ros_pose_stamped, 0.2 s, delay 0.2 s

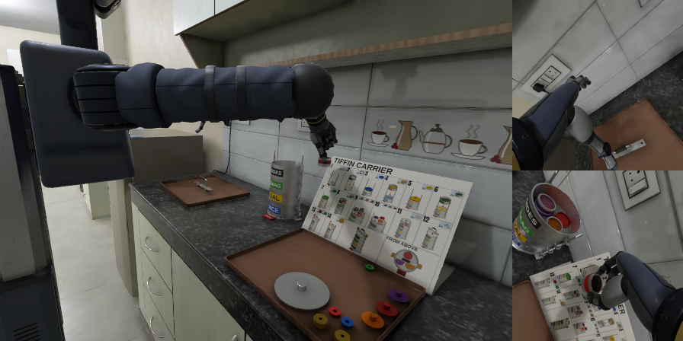R 683 -222 276, 18 -30 -94, 85 53 0, 23, tips 15 21 124, 15 72 126, 7 45 63, -10 42 56, -22 42 51. L 590 356 318, 17 0 -98, -98 3 -17, 96, tips 15 37 106, 21 -130 107, 4 -131 108, -13 -131 105, -30 -124 84. Base. Camera -25 -742 426, 61 76 -23, 78 -62 4
right_pose: {position: {x: 0.6835, y: -0.2218, z: 0.2760}, orientation: {x: 0.478, y: 0.860, z: -0.087, w: 0.154}}
right_gripper: {position: 0.0226}
right_thumb: {thumb_x: 0.0149, thumb_y: 0.0209, thumb_z: 0.1242}
right_index: {index_x: 0.0148, index_y: 0.0721, index_z: 0.1256}
right_middle: {middle_x: 0.0066, middle_y: 0.0447, middle_z: 0.0630}
right_ring: {ring_x: -0.0105, ring_y: 0.0422, ring_z: 0.0560}
right_little: {little_x: -0.0219, little_y: 0.0418, little_z: 0.0513}
left_pose: {position: {x: 0.5901, y: 0.3556, z: 0.3175}, orientation: {x: -0.695, y: 0.713, z: -0.062, w: 0.061}}
left_gripper: {position: 0.0960}
left_thumb: {thumb_x: 0.0152, thumb_y: 0.0367, thumb_z: 0.1063}
left_index: {index_x: 0.0207, index_y: -0.1300, index_z: 0.1067}
left_middle: {middle_x: 0.0038, middle_y: -0.1307, middle_z: 0.1078}
left_ring: {ring_x: -0.0125, ring_y: -0.1309, ring_z: 0.1045}
left_little: {little_x: -0.0305, little_y: -0.1245, little_z: 0.0841}
base: {forward: 0.0000, left: 0.0000, turn_left: 0.000}

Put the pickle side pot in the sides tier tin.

right_pose: {position: {x: 0.7049, y: -0.1459, z: 0.3052}, orientation: {x: 0.346, y: 0.922, z: -0.062, w: 0.161}}
right_gripper: {position: 0.0075}
right_thumb: {thumb_x: 0.0157, thumb_y: 0.0303, thumb_z: 0.1227}
right_index: {index_x: 0.0160, index_y: 0.0624, index_z: 0.1233}
right_middle: {middle_x: 0.0066, middle_y: 0.0448, middle_z: 0.0629}
right_ring: {ring_x: -0.0107, ring_y: 0.0424, ring_z: 0.0556}
right_little: {little_x: -0.0212, little_y: 0.0409, little_z: 0.0520}
left_pose: {position: {x: 0.5900, y: 0.3558, z: 0.3175}, orientation: {x: -0.695, y: 0.714, z: -0.063, w: 0.061}}
left_thumb: {thumb_x: 0.0147, thumb_y: 0.0369, thumb_z: 0.1056}
left_index: {index_x: 0.0206, index_y: -0.1300, index_z: 0.1066}
left_middle: {middle_x: 0.0038, middle_y: -0.1308, middle_z: 0.1078}
left_ring: {ring_x: -0.0126, ring_y: -0.1311, ring_z: 0.1044}
left_little: {little_x: -0.0302, little_y: -0.1247, little_z: 0.0836}
base: {forward: -0.0001, left: 0.0000, turn_left: 0.000}
